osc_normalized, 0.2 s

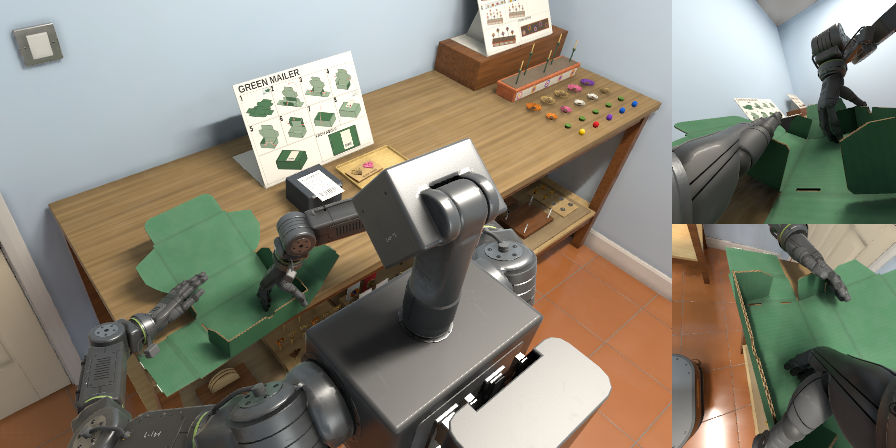R 448 -50 836, -36 -20 -91, 70 59 -41, 81, tips 13 -7 103, 18 89 104, 3 90 105, -11 90 102, -24 88 86. L 541 114 823, -16 -70 -69, -53 65 -54, 25, tips 46 -87 63, 23 -121 81, 4 -129 85, -14 -120 85, -34 -104 71. Base. Camera -186 364 1770, 56 -48 -67, -62 -79 5

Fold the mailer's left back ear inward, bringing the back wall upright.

[0.000, 0.000, 0.000, 0.000, 0.000, 0.000, -0.99, 0.000, 0.000, 0.000, 0.000, 0.000, 0.000, 0.000, 0.000, 0.000, 0.000, 0.000, 0.000, 0.000, 0.000, 0.000, -0.077, -0.003, -0.003, 0.030, -0.088, -0.001, 0.37, 0.000, 0.000, 0.000, 0.000, 0.000, 0.000, 0.000, 0.000, 0.000, 0.000, 0.000, 0.000, 0.000, 0.000, 0.000, 0.000, 0.000, 0.000]
